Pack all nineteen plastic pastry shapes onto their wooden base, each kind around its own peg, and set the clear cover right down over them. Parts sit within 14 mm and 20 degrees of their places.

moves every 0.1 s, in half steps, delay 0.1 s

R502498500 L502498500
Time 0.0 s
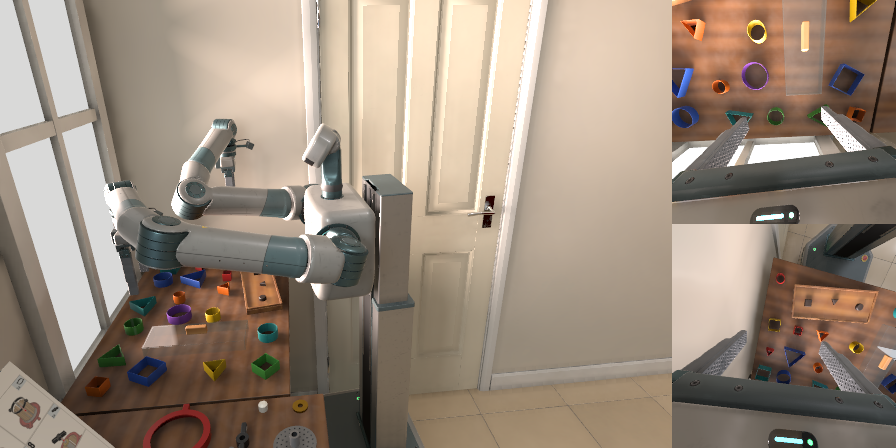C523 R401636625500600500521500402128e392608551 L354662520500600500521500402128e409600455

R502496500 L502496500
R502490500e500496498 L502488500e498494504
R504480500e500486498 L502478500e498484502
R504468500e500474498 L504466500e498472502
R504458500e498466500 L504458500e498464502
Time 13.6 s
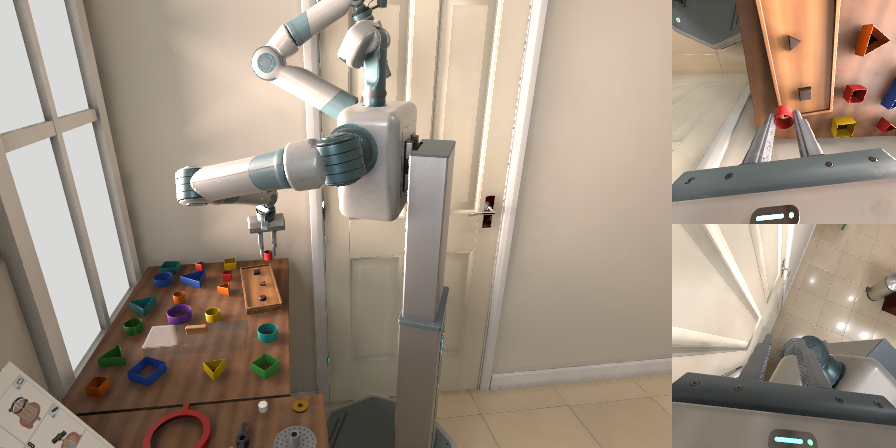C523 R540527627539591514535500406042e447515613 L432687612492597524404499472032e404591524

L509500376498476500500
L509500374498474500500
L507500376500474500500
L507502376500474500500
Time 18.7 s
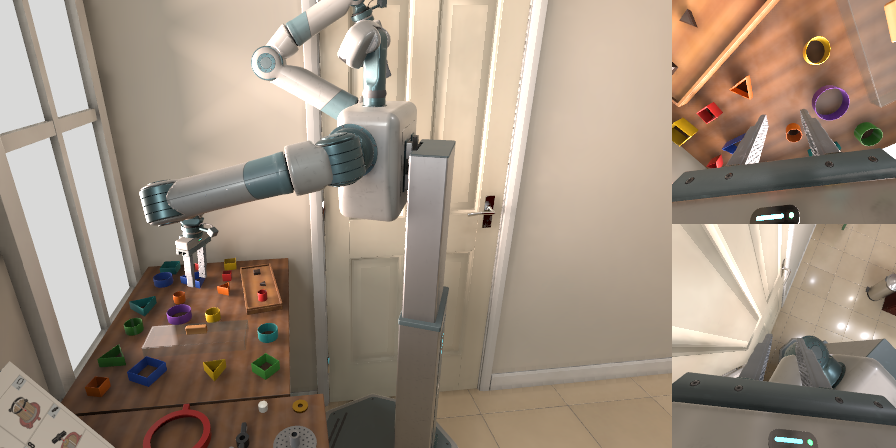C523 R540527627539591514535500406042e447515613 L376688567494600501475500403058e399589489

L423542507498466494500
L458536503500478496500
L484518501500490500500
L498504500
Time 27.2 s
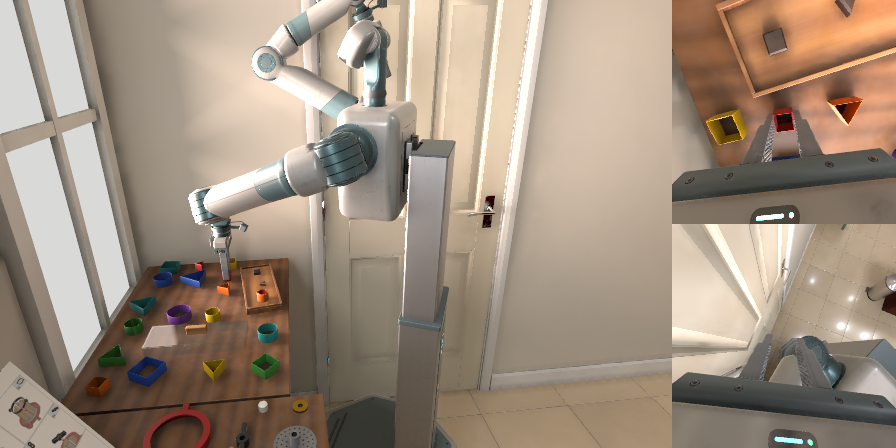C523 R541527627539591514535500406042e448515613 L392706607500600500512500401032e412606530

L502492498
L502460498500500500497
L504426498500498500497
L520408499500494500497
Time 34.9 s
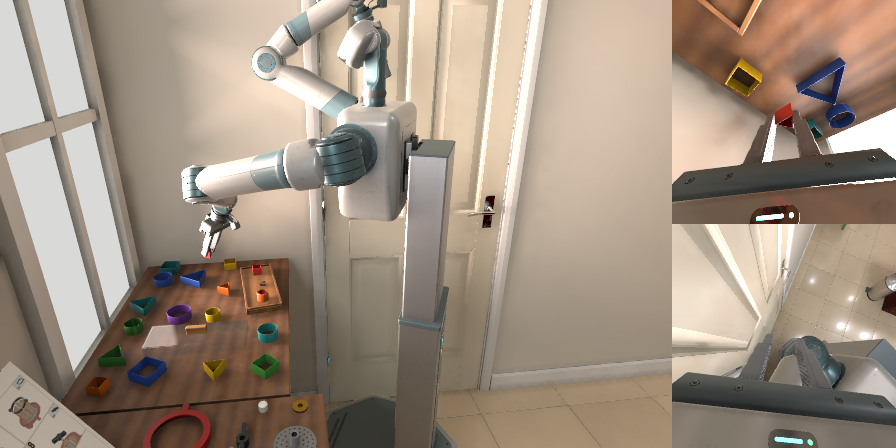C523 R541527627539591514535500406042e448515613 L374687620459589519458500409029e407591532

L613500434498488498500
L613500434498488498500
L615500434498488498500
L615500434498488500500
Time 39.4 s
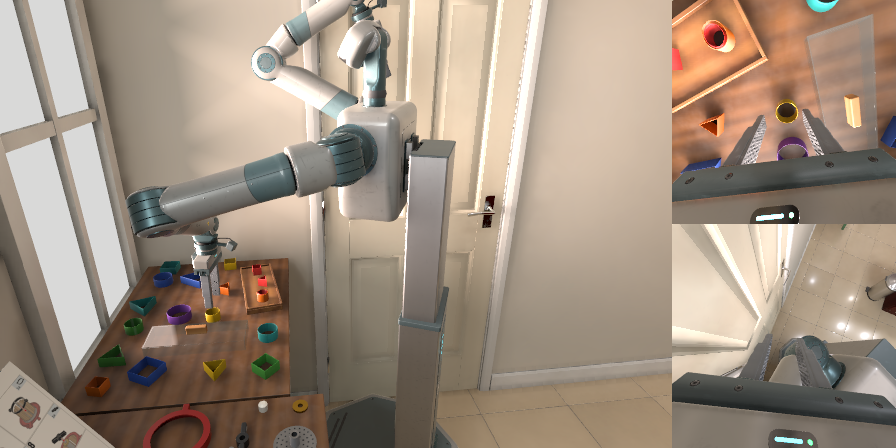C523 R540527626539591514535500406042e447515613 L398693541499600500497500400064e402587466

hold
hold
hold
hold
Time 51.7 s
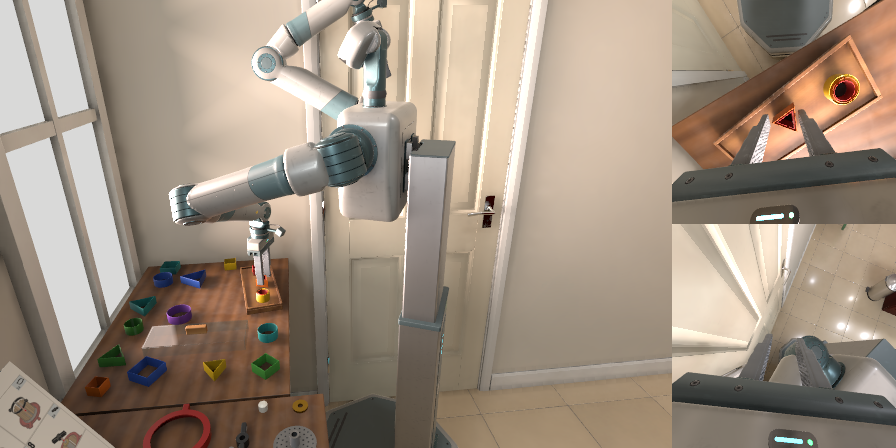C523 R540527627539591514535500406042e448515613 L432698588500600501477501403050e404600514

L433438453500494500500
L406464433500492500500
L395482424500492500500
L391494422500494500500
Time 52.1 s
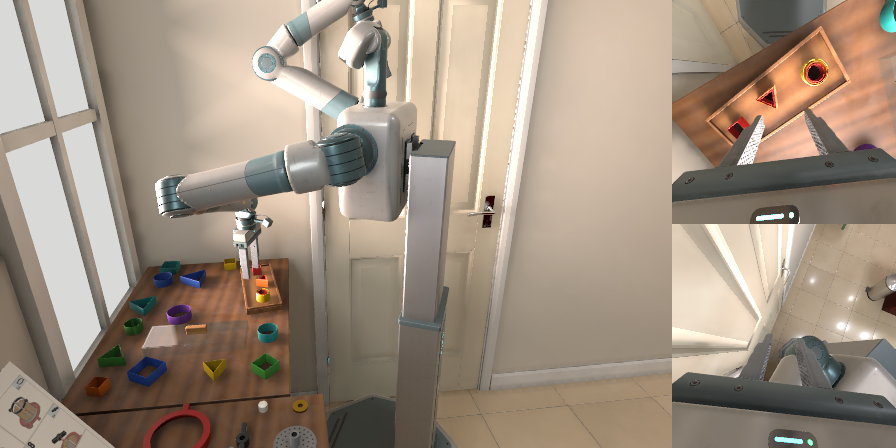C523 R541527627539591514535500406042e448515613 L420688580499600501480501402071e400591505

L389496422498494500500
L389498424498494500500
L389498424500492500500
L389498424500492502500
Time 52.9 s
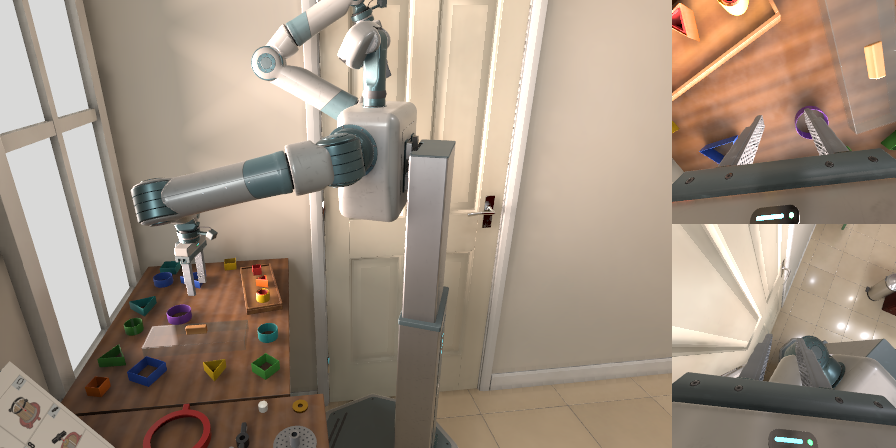C523 R540527627539591514535500406042e448515613 L380688553500600501488501401071e399585479

L389498424500494502500
L391498424500494502500
L391498424500492502500
L391502424500492502500
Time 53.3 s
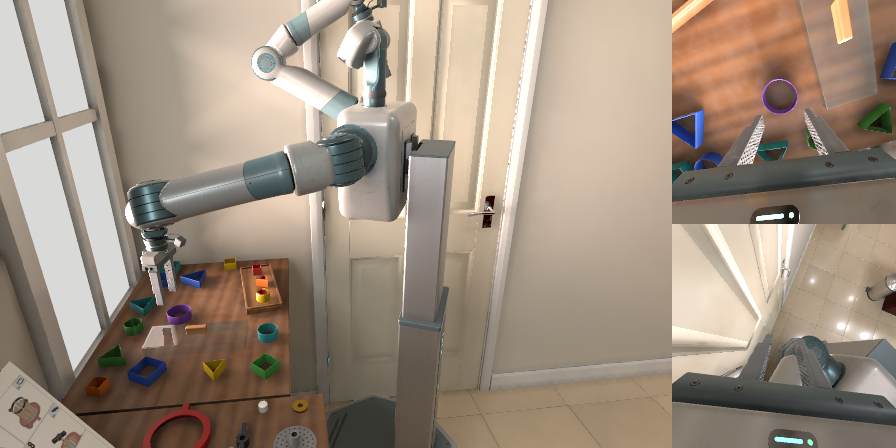C523 R540527627539591514535500406042e448515613 L360688540500600501492501400071e400585473

L395510426500492502500
L412528438498494502500
L433540455498494502500
L464536475
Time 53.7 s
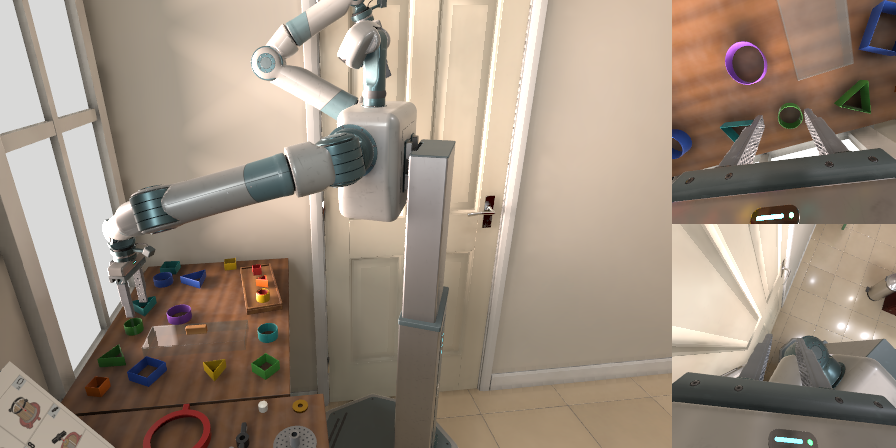C523 R540527627539591514535500406042e448515613 L342691527501600501497501400071e400588474

hold
hold
hold
hold
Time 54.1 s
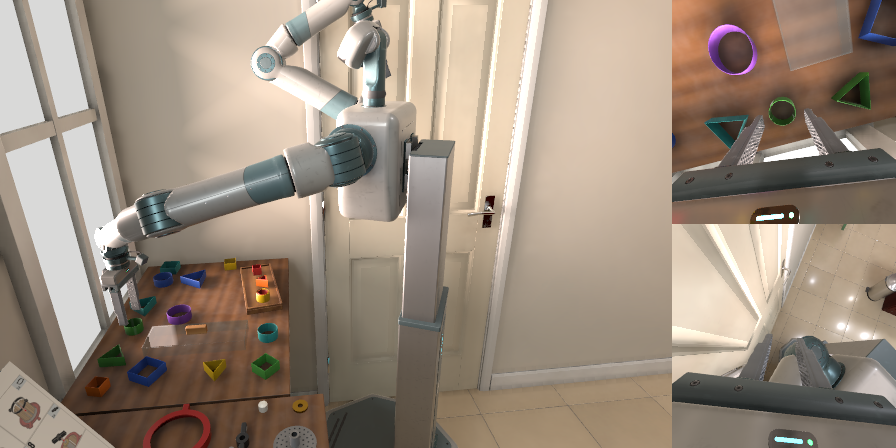C523 R540527627539591514535500406042e448515613 L338695525500600500498500400071e401592478

hold
hold
L502498504
hold
L504496504
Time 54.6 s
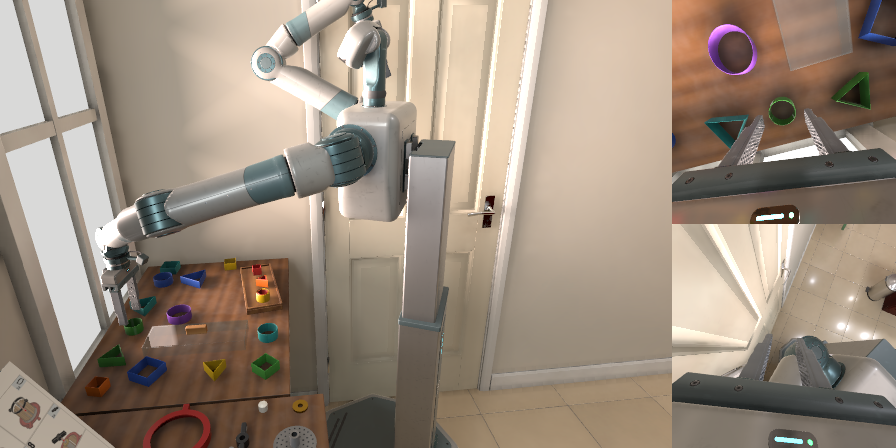C523 R540527627539591514535500406042e448515613 L338695525500600500498500400071e401592478

hold
hold
hold
L504526500500500500497
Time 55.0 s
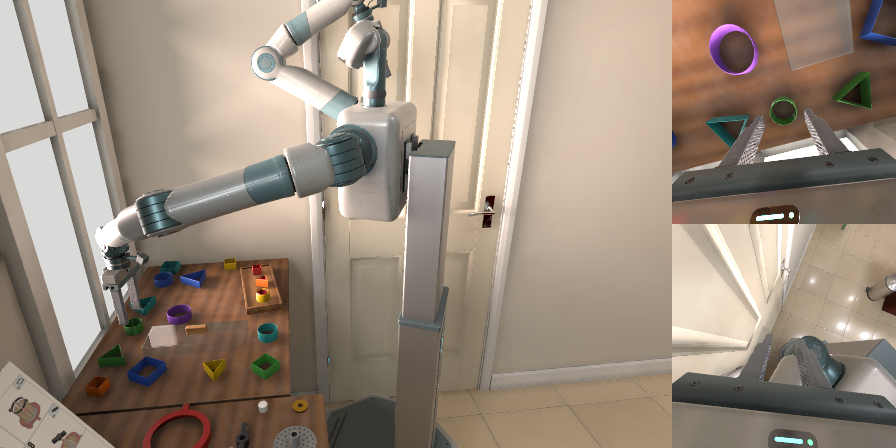C523 R540527627539591514535500406042e448515613 L338695526500600500498500400071e401592478

L504552502500500500496
L506564502
L504550502500502500497
L502526500
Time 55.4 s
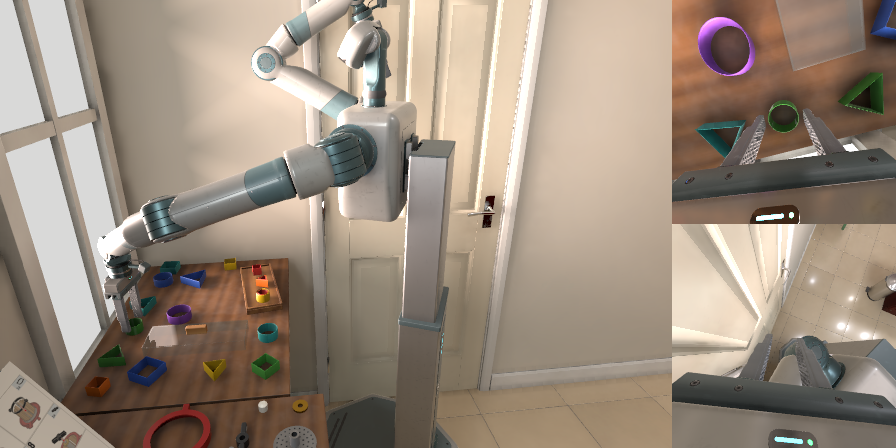C523 R540527627539591514535500406042e448515613 L339703526500600500498500400064e401597481

L504510500
L504498500500500502500
L504498500500500502497
L502496500500500502496
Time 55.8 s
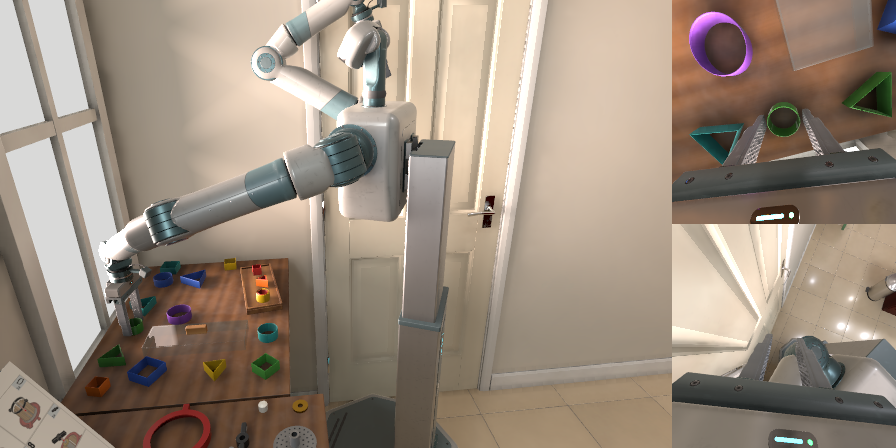C523 R540527627539591514535500406042e448515613 L339706526500600500497500400061e402599483

hold
L504496502500500500497
hold
L504496500500500500497
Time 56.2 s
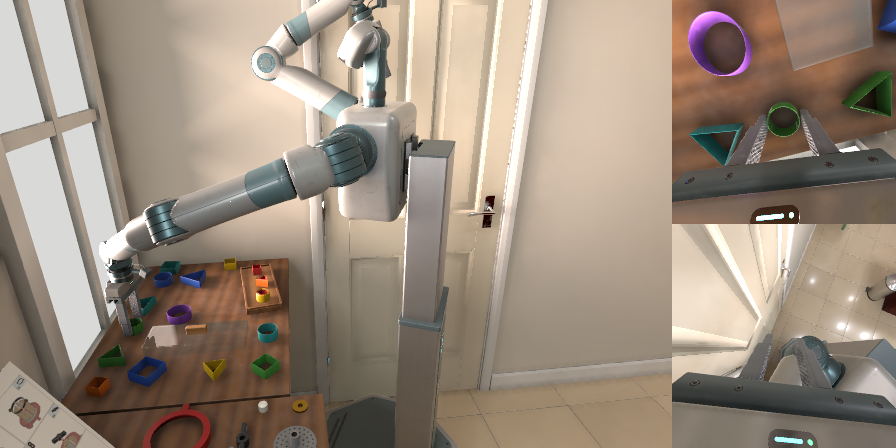C523 R540527627539591514535500406042e448515613 L339706526500600500497500400057e402599483

hold
L502496500500500500497
hold
L504498502
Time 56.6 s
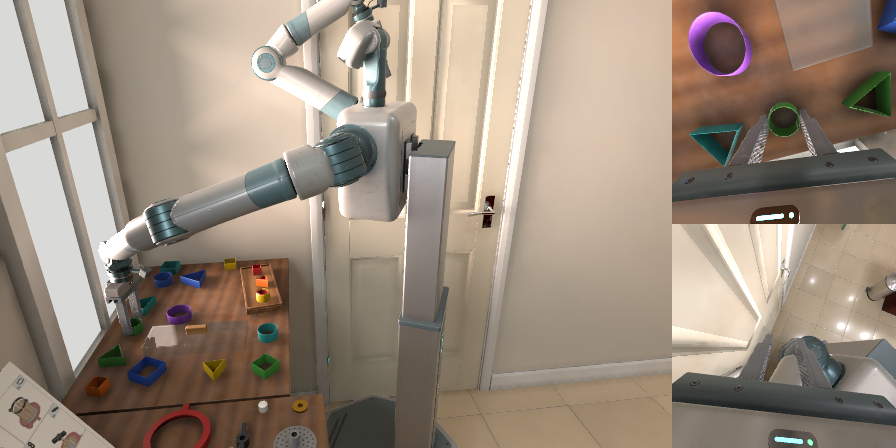C523 R540527627539591514535500406042e448515613 L338706526500600500497500400053e402599483

L504492502
L504460500
L508426503
L529406510
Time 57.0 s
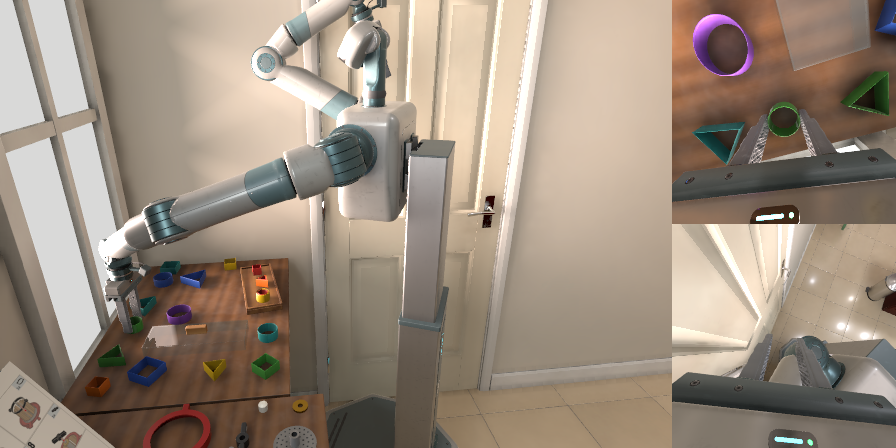C523 R540527627539591514535500406042e448515613 L338703526500600500497500400053e402598482

L557412520e492434449
L588436530
L608462538
L619484543
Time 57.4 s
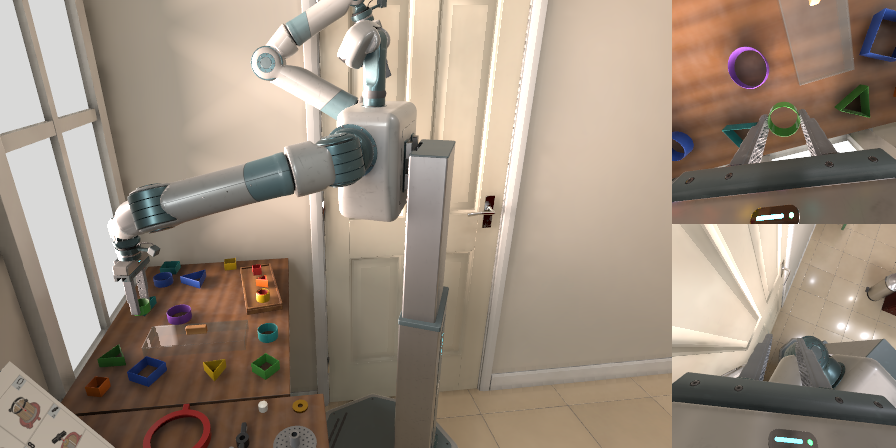C523 R541527626539591514535500406042e448515613 L348689530499600500497500400053e400586472

L621494547
L621498547
L621500547
L623498545
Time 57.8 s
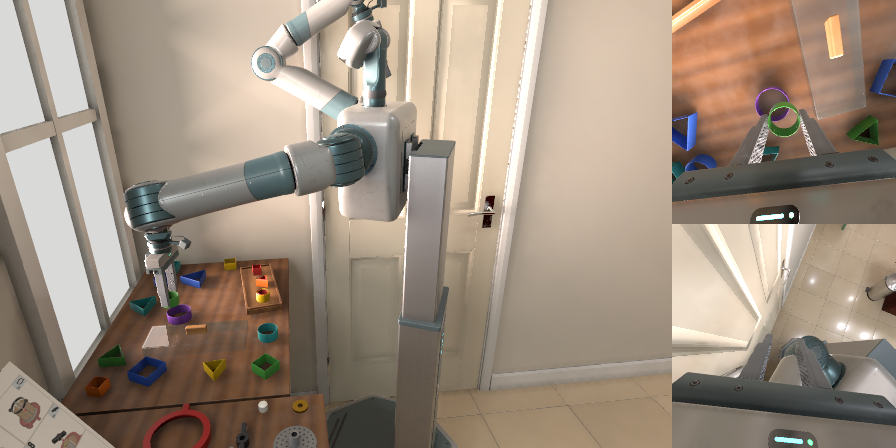C523 R540527627539591514535500406042e448515613 L369688537499600500497500400053e401583467

L623498545
L623498547
L621500547e494506532
L621500545e493508536
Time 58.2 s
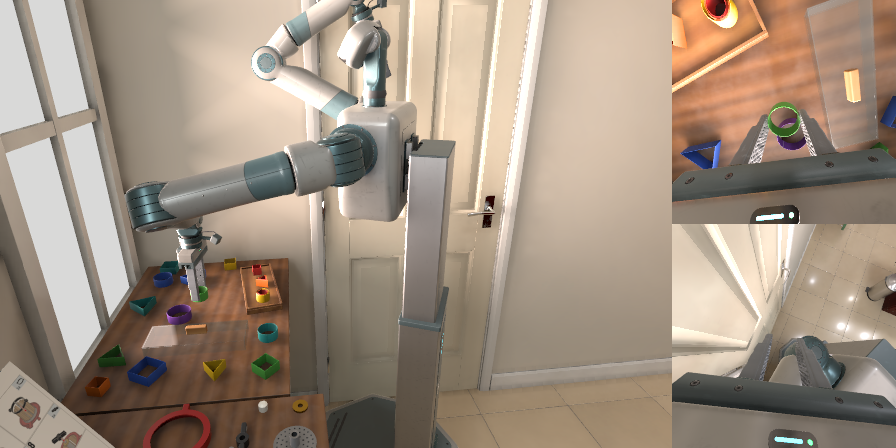C523 R540527627539591514535500406042e447515613 L390688545499600500497500400053e401584468

L619498545
L621498547
L621498545
L621500545
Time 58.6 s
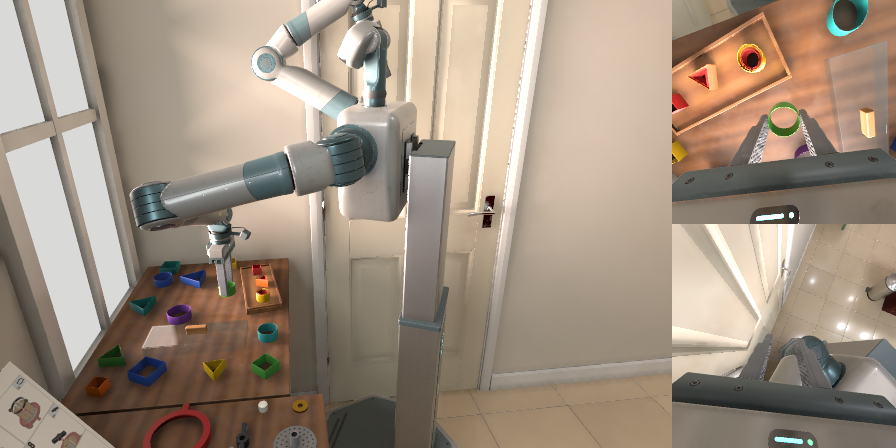C523 R540527627539591514535500406042e447515613 L411688553499600500497500400053e400586475

L617502544
L603512539
L584520532
L555518520
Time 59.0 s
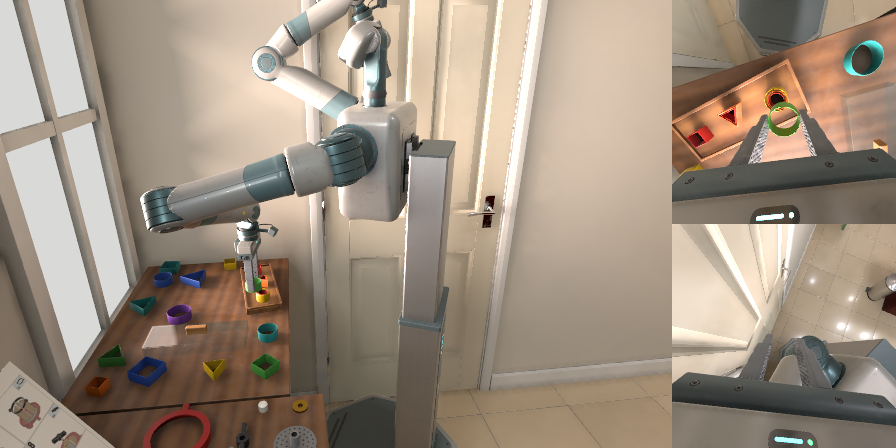C523 R541527627539591514535500406042e447515613 L430689560499600500497500400053e400592485

hold
hold
hold
hold
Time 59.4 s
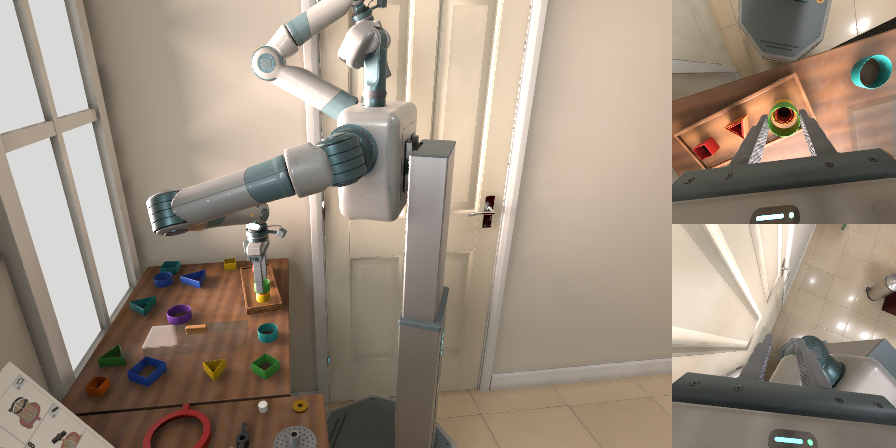C523 R540527627539591514535500406042e447515613 L435691562500600500497500400053e401596490

hold
hold
L502498498
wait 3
L502502500
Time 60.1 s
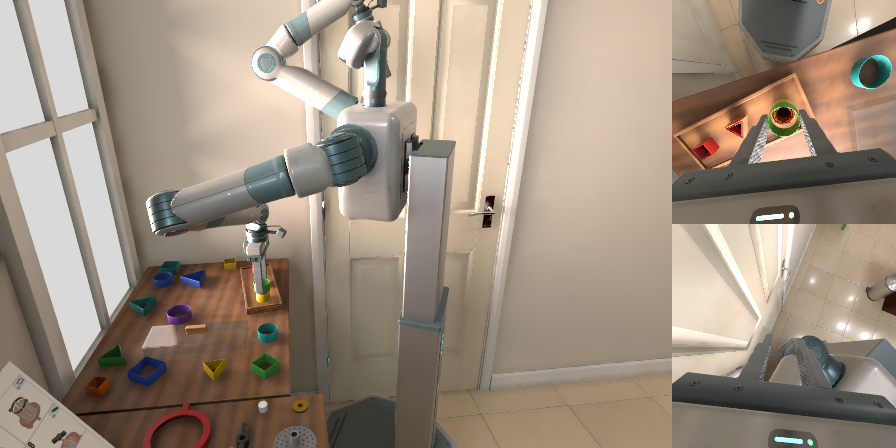C523 R540527627539591514535500406042e447515613 L435691562500600500497500400053e401596489

L502506500
L502516500
L502524500
L502534500
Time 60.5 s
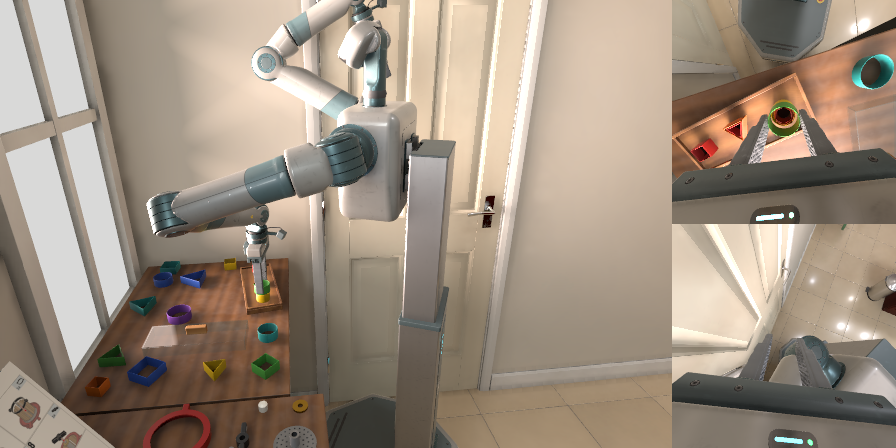C523 R540527627539591514535500406042e447515613 L435693562500600500497500400053e401597489

L502538500
L502536500
L502528500500500500510
hold
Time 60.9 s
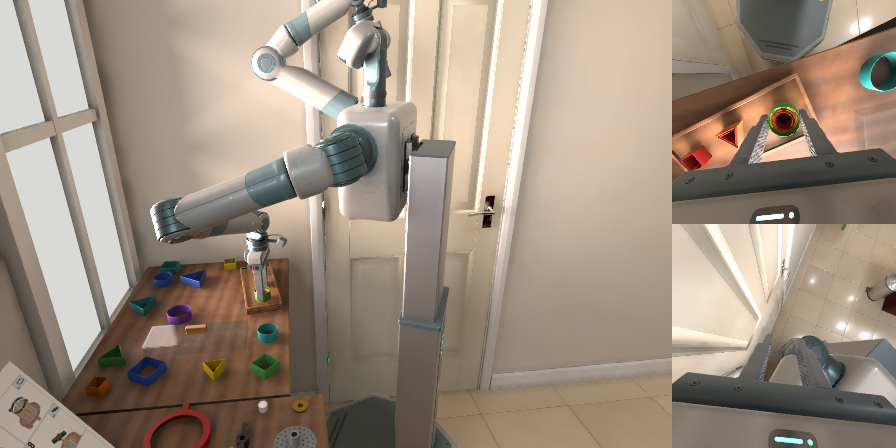C523 R540527627539591514535500406042e447515613 L435700562500600500497500400053e402601490

hold
L502500500
L502494500
L502464500
L502434494500500500516e486458493
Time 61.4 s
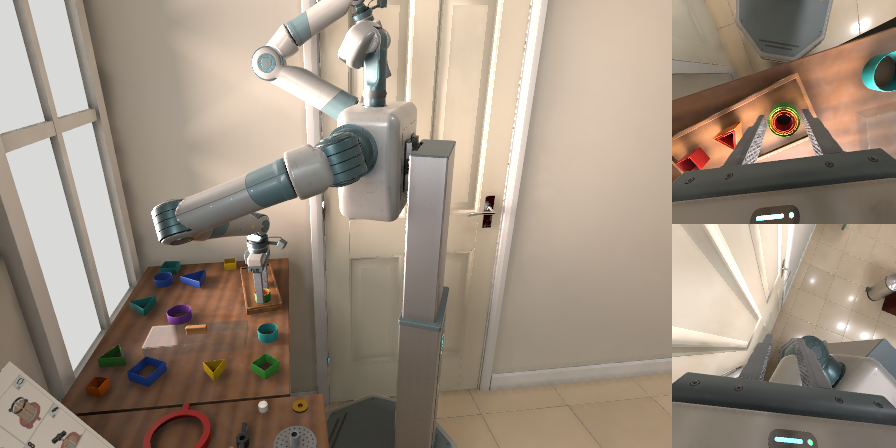C523 R540527627539591514535500406042e447515613 L435701562500600500497500400063e403602490

L511424463e484446465
L519438429
L529464398
L532482384
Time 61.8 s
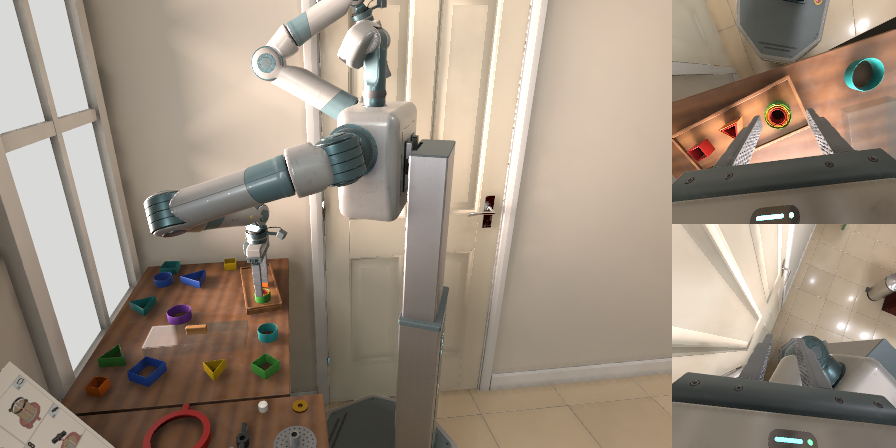C523 R540527627539591514535500406042e447515613 L436690557500600500497500400079e401595485

L533494380
L533498380
L532506382
L532514386e538496388
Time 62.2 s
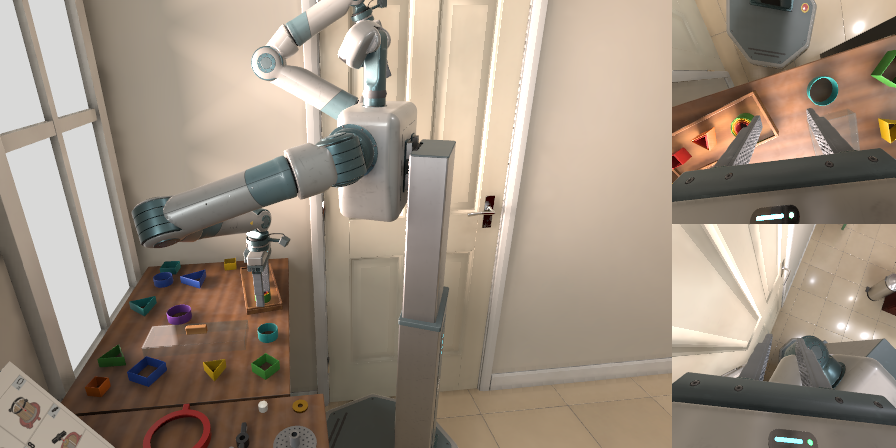C523 R540527627539591514535500406042e447515613 L441688536500600501497501400079e404593465

L527530404e538506410
L521540429e535516436
L513534461e521514465
L507518484e509508487
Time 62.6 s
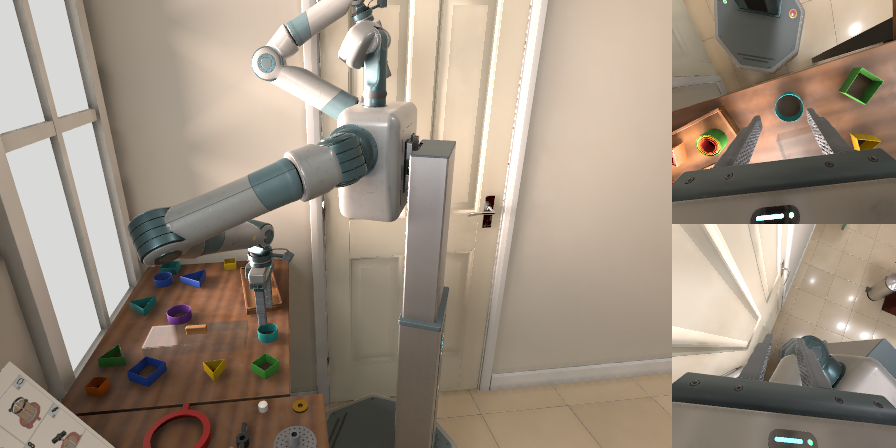C523 R541527626539591514535500406042e447516613 L445692518500600500497500400079e410595448

hold
hold
hold
hold
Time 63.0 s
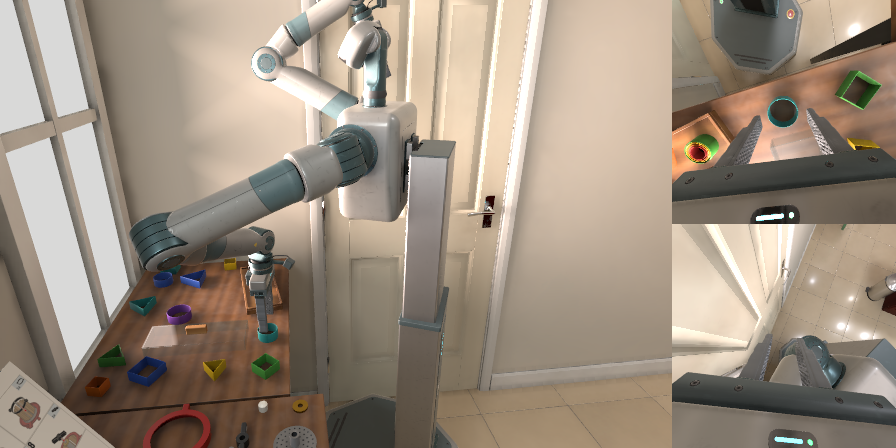C523 R540527627539591514535500406042e447516613 L446695516500600500497500400079e412596446

hold
L502528502500498502497
L502554504
L502562504500498502497
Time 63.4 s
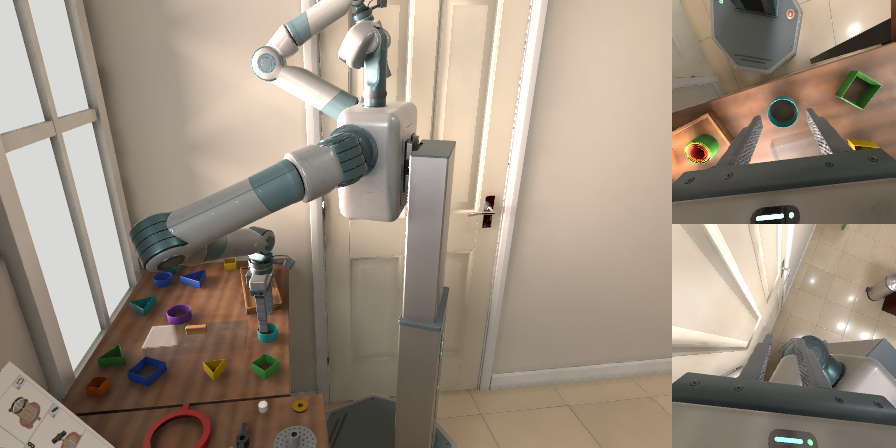C523 R540527627539591514535500406042e447515613 L446696516500600500497500400076e412596446

L502548502
L502528500502500500497e502508506
Le500500504
hold
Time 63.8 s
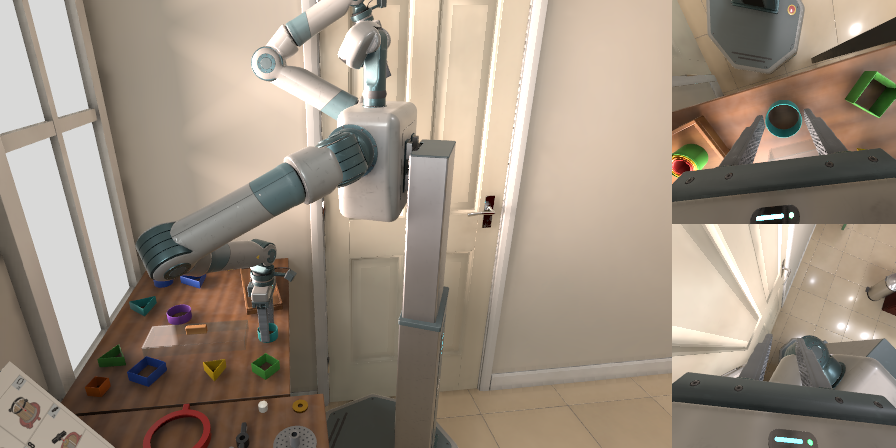C523 R540527627539591514535500406042e447516613 L446705517500600500498500400070e413602448

L502498502500500502497
hold
L502498502500500500497
hold
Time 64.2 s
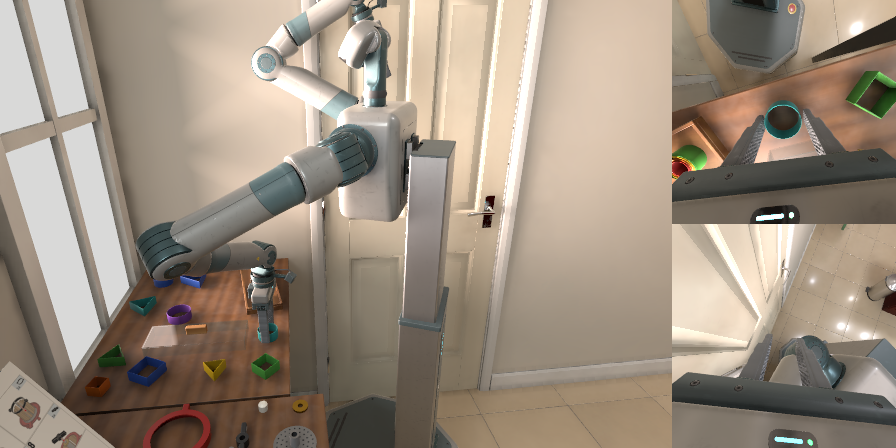C523 R540527627539591514535500406042e447515613 L446706517499600500498500400067e413602448

L502498500500500500497
hold
L502498500500500500497
hold
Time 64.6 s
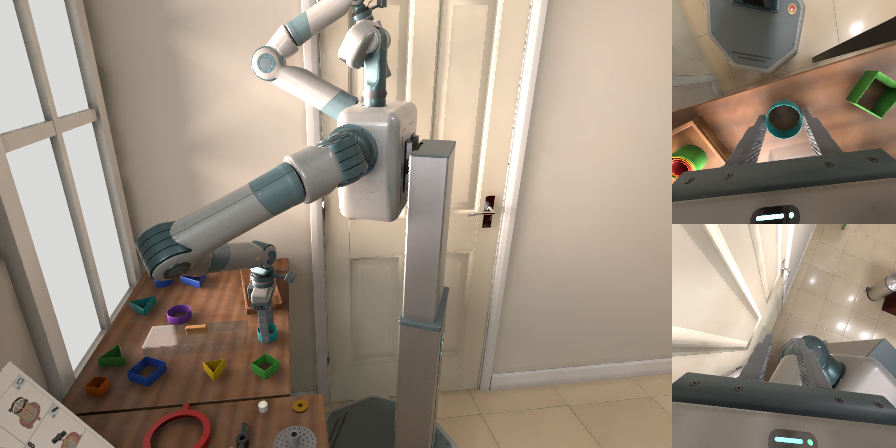C523 R540527627539591514535500406042e447515613 L446706517499600500498500400061e413602448

L502492502
L502462502
L502428506
L496410528
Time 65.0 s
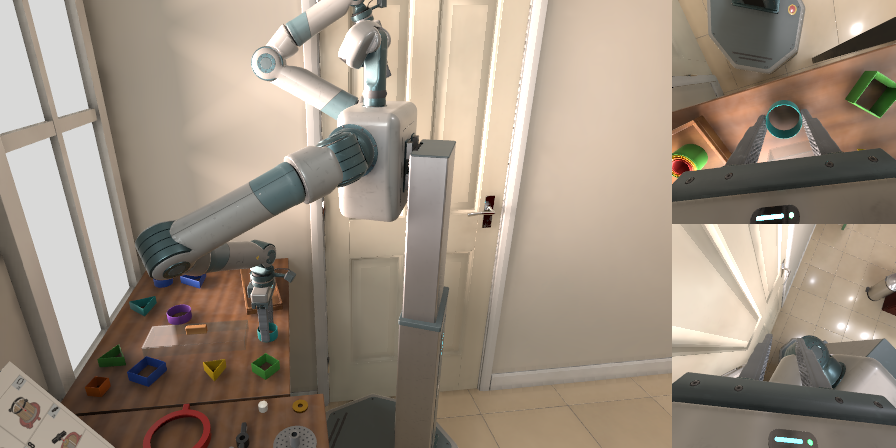C523 R540527627539591514535500406042e447515613 L446704517500600501498501400060e413601447

L490414555
L482438587
L476464609e454484611
L474484618
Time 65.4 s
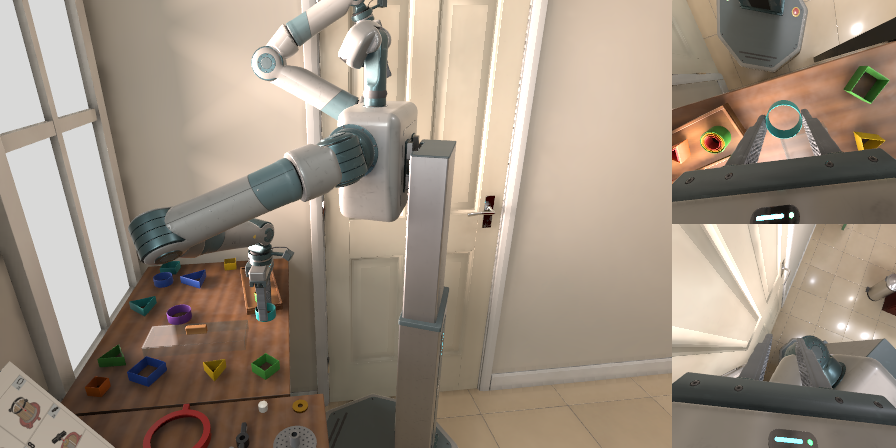C523 R541527626539591515535500406042e447515613 L444690524499600501498501400060e408594453

L471494622
L473498620
L476502617
L479510605
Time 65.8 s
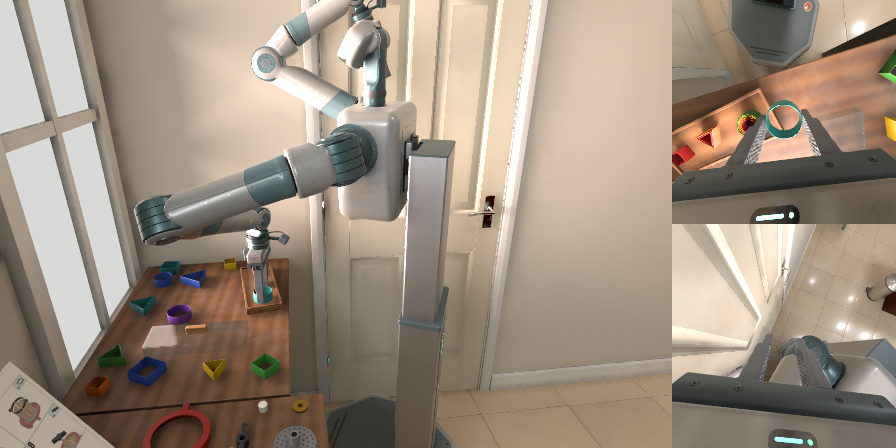C523 R540527627539591514535500406042e447515613 L439688545500600500498500400060e402594474

L482520585
L490516553
L496508524
hold
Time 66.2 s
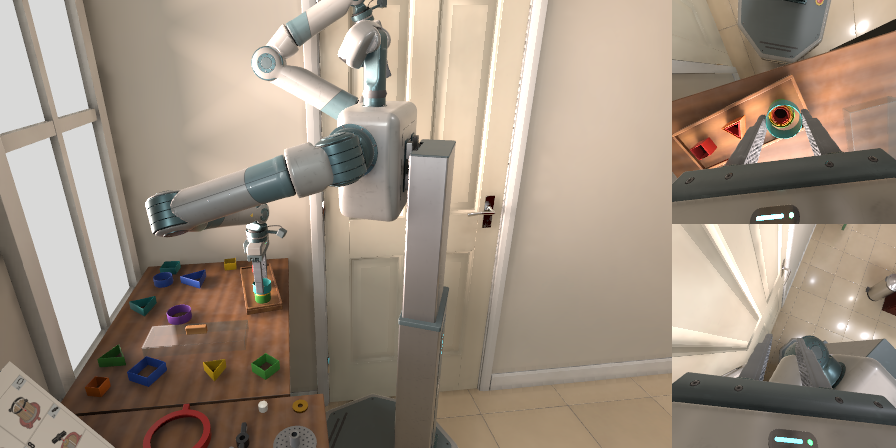C523 R540527627539591514535500406042e447515613 L435691561500600500498500400060e401596489

hold
hold
L502502500
L502506500
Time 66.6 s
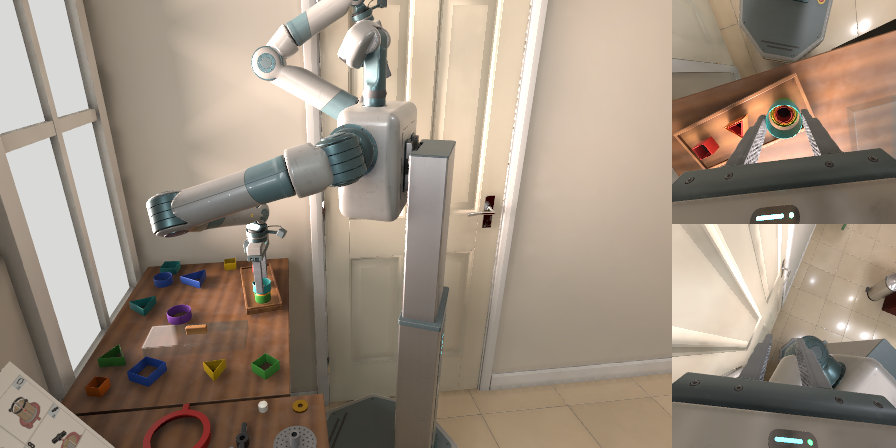C523 R541527627539591514535500406042e447515613 L435691562500600500498500400060e401597489

L502516500
L502524498
L502534498
L502538498
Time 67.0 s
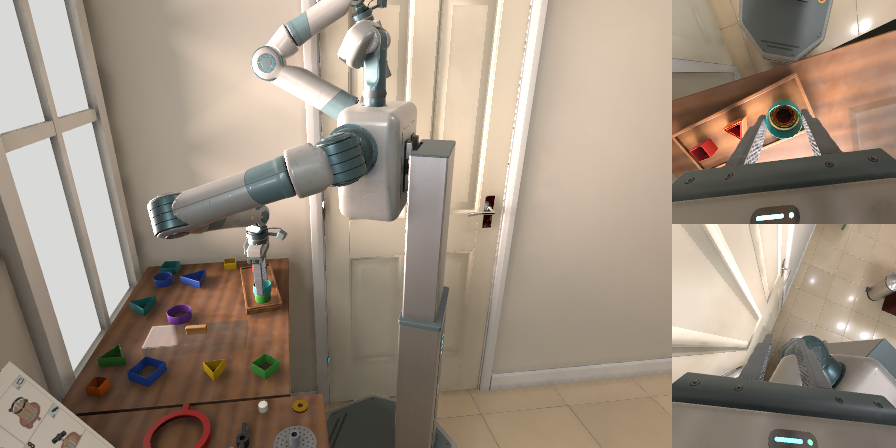C523 R540527627539591514535500406042e447515613 L435694562500600500498500400060e401598489

L502536500e505516510
L502528500500500500510e503510510
Le501506508
hold
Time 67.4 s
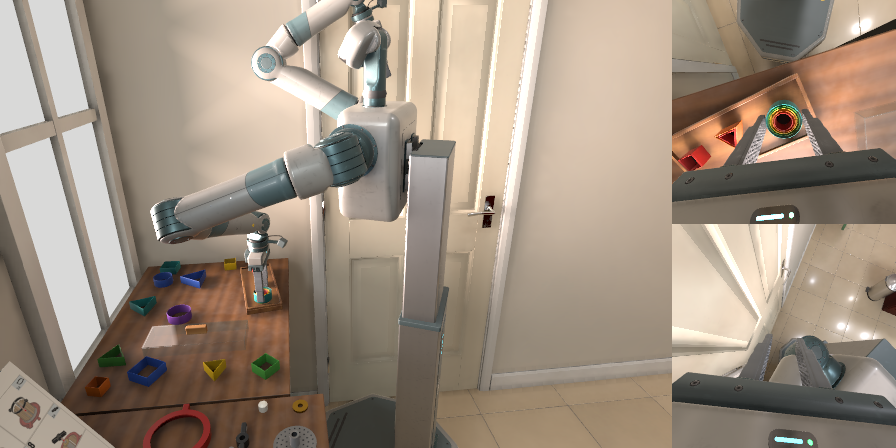C523 R540527627539591514535500406042e447515613 L435700562500600500498500400070e402601490

L502500500
L502494500
L502464500
L500432494
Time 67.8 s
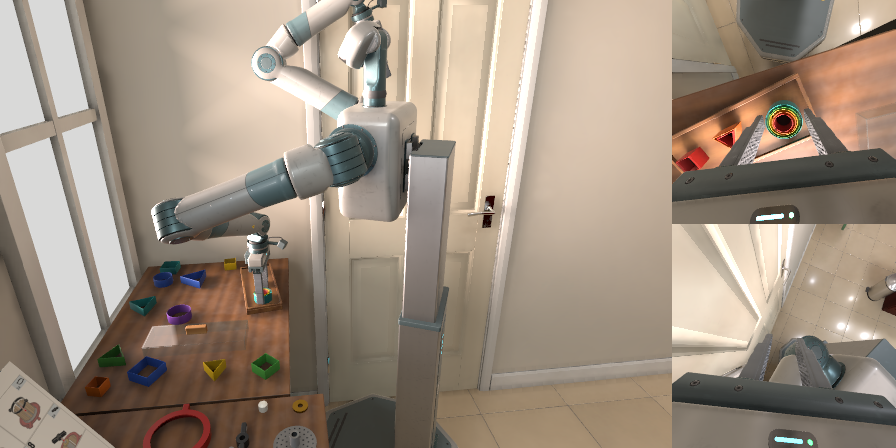C523 R540527627539591514535500406042e448515613 L435701562500600500498500400070e403602490

L494424466500498502500
L487440429498494502500
L481464398498492500500
L480482384500492500500
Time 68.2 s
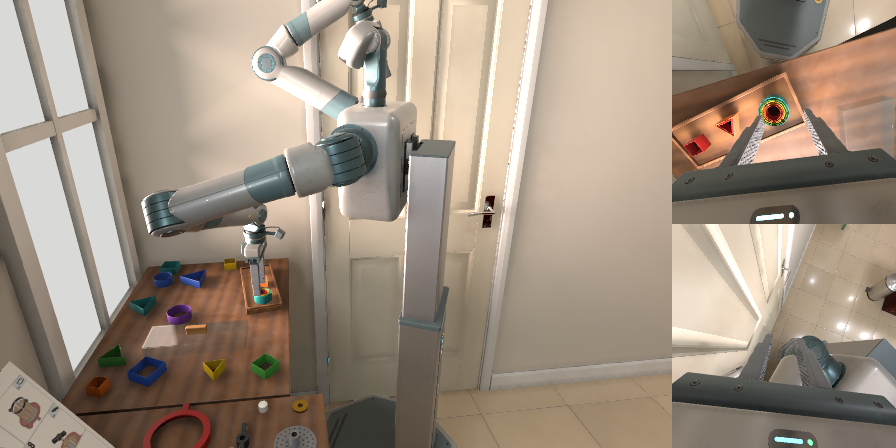C523 R541528627539591514535500406042e447515613 L433689555499600500500500400070e401595484

L478492380500492500500
L478498380500490500500
L478498380498490498500e535470374
L478498380498490500500e543470377
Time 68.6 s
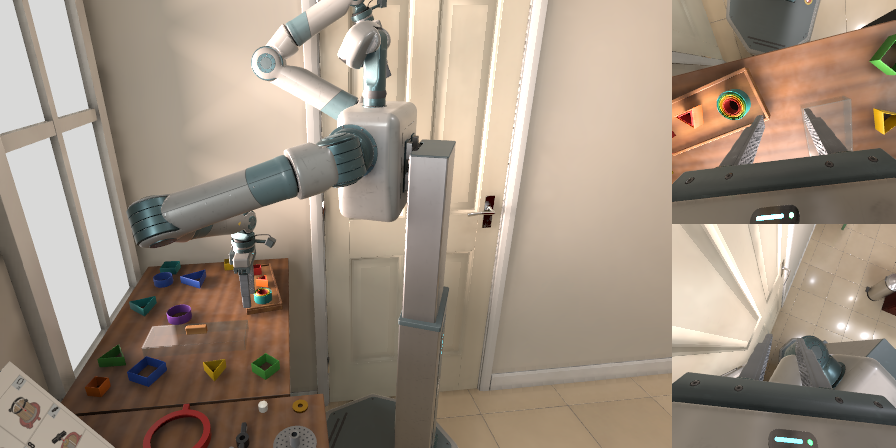C523 R540527626539591514535500406042e448515613 L429688534499600501505501400070e404590461

L478498382498490500500e549468381
L478498382500490500500e556466384
L478498382500492500500
L478498380500492500500
